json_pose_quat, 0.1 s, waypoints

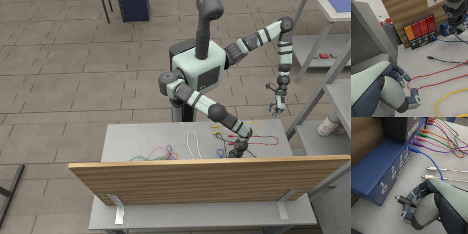R 543 -128 35, 61 -8 -79, -55 -76 -34, 3, tips 13 27 91, 15 47 92, 5 38 53, -8 36 46. L 398 286 150, -10 -42 -90, -97 25 -1, 10, tips 14 -23 91, 14 -56 92, 5 -36 63, -8 -34 56. Base. Camera 808 -597 1247, -51 29 -81, 53 85 -3
{"right": {"position": [0.543, -0.128, 0.035], "rotation": [0.076, -0.885, 0.335, -0.314], "gripper": 0.003, "thumb": [0.013, 0.027, 0.091], "index": [0.015, 0.047, 0.092], "middle": [0.005, 0.038, 0.053], "ring": [-0.008, 0.036, 0.046]}, "left": {"position": [0.398, 0.286, 0.150], "rotation": [0.171, 0.596, -0.772, 0.141], "gripper": 0.010, "thumb": [0.014, -0.023, 0.091], "index": [0.014, -0.056, 0.092], "middle": [0.005, -0.036, 0.063], "ring": [-0.008, -0.034, 0.056]}, "base": [0.000, 0.000, 0.000]}

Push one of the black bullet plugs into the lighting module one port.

{"right": {"position": [0.557, -0.141, 0.036], "rotation": [0.075, -0.882, 0.346, -0.310], "gripper": 0.000, "thumb": [0.016, 0.047, 0.080], "index": [0.019, 0.029, 0.080], "middle": [0.005, 0.037, 0.054]}, "left": {"rotation": [0.171, 0.595, -0.773, 0.141], "thumb": [0.015, -0.022, 0.091], "middle": [0.005, -0.036, 0.062], "ring": [-0.008, -0.033, 0.057]}}
